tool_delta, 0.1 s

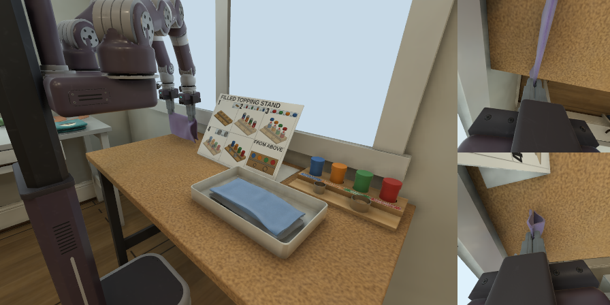R -180 251 1090, 4 100 3, -71 5 -71, 5. L -314 250 1228, 3 100 3, -70 4 -71, 5. Base. Camera 393, 1 37 93, 100 -2 0

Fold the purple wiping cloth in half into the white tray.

R501506470504500500499 L501506470505500500499 B500500500
